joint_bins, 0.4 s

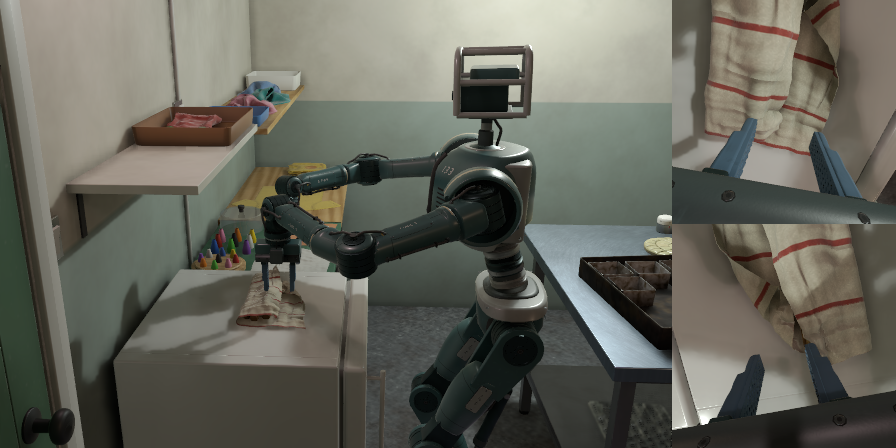R joints 80 18 -83 69 -90 81 134, 551 -40 81, -2 24 -97, 100 10 0, 43. L joints 75 30 -72 81 75 -97 -38, 535 159 89, 0 0 -100, -100 -8 0, 54. Torso joints 407. Base. Camera 203 1672 773, 12 -94 -32, -99 -12 0

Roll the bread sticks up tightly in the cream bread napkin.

136 100 115 112 116 141 143 92 116 162 123 168 131 136 130 87 128 128 128 128
